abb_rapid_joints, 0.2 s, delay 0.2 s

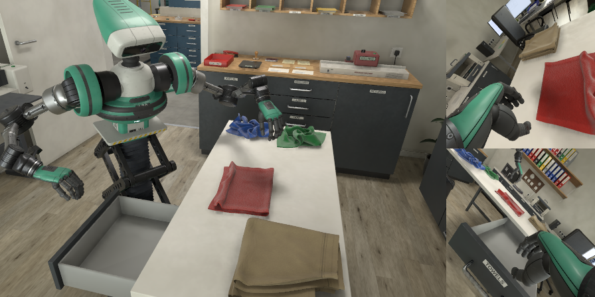R joints -49 40 54 126 -67 65 106, 309 -360 851, 26 22 -94, 54 77 33, 30, tips 15 24 124, 21 70 126, 4 69 125, -12 70 121, -28 72 109. L joints 21 60 8 117 61 -81 10, 505 357 952, 5 0 -100, -98 18 -5, 40, tips 15 -19 124, 21 -74 125, 4 -75 125, -12 -75 121, -27 -77 109. Torso joints 207. Base. Camera 1321 -532 1520, -69 56 -47, 62 78 2
T_ROB_R: MoveAbsJ [-48.6,40.0,53.9,126.2,-66.8,64.8,106.4], vmax, fine, tool0;
T_ROB_R: g_MoveTo 30.0;
T_ROB_R: Set_thumb [14.6,24.4,124.4];
T_ROB_R: Set_index [21.3,69.5,125.8];
T_ROB_R: Set_middle [3.8,69.3,125.4];
T_ROB_R: Set_ring [-12.0,69.9,121.3];
T_ROB_R: Set_little [-27.7,71.7,109.1];
T_ROB_L: MoveAbsJ [21.2,59.5,7.6,116.8,61.3,-80.7,10.0], vmax, fine, tool0;
T_ROB_L: g_MoveTo 40.5;
T_ROB_L: Set_thumb [15.1,-18.7,124.2];
T_ROB_L: Set_index [21.0,-73.8,125.5];
T_ROB_L: Set_middle [3.9,-74.6,125.0];
T_ROB_L: Set_ring [-12.4,-74.7,121.3];
T_ROB_L: Set_little [-27.3,-76.6,109.4];
Set_torso [207.3];
Set_base [0.0,0.0,0.0];

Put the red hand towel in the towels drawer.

T_ROB_R: MoveAbsJ [-44.3,59.8,53.6,125.5,-67.8,66.2,118.3], vmax, fine, tool0;
T_ROB_R: Set_thumb [14.6,24.0,124.1];
T_ROB_R: Set_middle [3.7,69.5,125.5];
T_ROB_R: Set_ring [-11.9,69.9,121.2];
T_ROB_R: Set_little [-27.1,71.9,109.4];
T_ROB_L: MoveAbsJ [21.2,59.5,7.4,116.7,61.2,-80.6,10.0], vmax, fine, tool0;
T_ROB_L: g_MoveTo 40.1;
T_ROB_L: Set_thumb [15.0,-18.8,124.2];
T_ROB_L: Set_index [21.7,-73.2,125.5];
T_ROB_L: Set_middle [3.9,-74.6,124.9];
T_ROB_L: Set_ring [-12.4,-74.8,121.3];
T_ROB_L: Set_little [-27.3,-76.7,109.4];
Set_torso [208.1];
Set_base [-0.1,0.0,0.0];
